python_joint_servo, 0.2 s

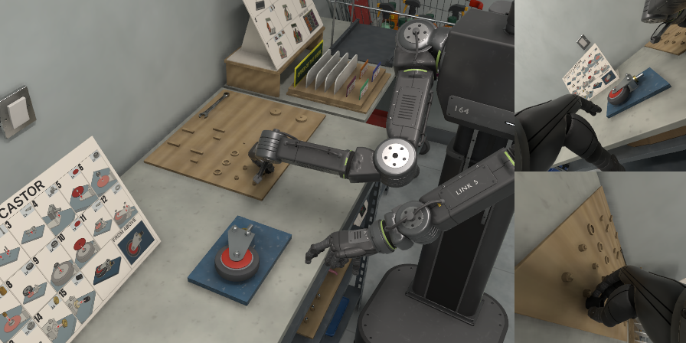R joints 54 -19 85 100 -99 -66 22, 289 -496 28, -52 12 -85, -23 -97 0, 13, tips 13 26 105, 20 53 105, 5 52 105, -8 35 50, -18 34 45. L joints 103 -6 -142 68 60 9 63, 591 -148 116, 13 -26 -96, -43 85 -29, 81, tips 13 10 103, 20 -86 105, 5 -90 106, -8 -34 55, -18 -33 50. Torso joints 771. Base. Camera 1311 148 938, -66 -44 -61, -55 83 0
right.servo_j([0.948, -0.330, 1.485, 1.747, -1.723, -1.160, 0.386])
right.gripper.move(0.013)
right.move_thumb(0.013, 0.026, 0.105)
right.move_index(0.020, 0.053, 0.105)
right.move_middle(0.005, 0.052, 0.105)
right.move_ring(-0.008, 0.035, 0.050)
right.move_little(-0.018, 0.034, 0.045)
left.servo_j([1.805, -0.102, -2.472, 1.189, 1.056, 0.157, 1.108])
left.gripper.move(0.081)
left.move_thumb(0.013, 0.010, 0.103)
left.move_index(0.020, -0.086, 0.105)
left.move_middle(0.005, -0.090, 0.106)
left.move_ring(-0.008, -0.034, 0.055)
left.move_little(-0.018, -0.033, 0.050)
torso.move(0.771)
base.move(0.000, 0.000, 0.000)

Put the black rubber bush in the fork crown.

right.servo_j([1.121, -0.331, 1.685, 1.748, -1.884, -0.993, 0.430])
right.gripper.move(0.000)
right.move_thumb(0.013, 0.034, 0.103)
right.move_index(0.019, 0.050, 0.104)
right.move_middle(0.005, 0.048, 0.104)
right.move_ring(-0.008, 0.035, 0.049)
right.move_little(-0.018, 0.034, 0.044)
left.servo_j([1.807, -0.102, -2.472, 1.192, 1.056, 0.157, 1.108])
left.gripper.move(0.080)
left.move_index(0.020, -0.089, 0.104)
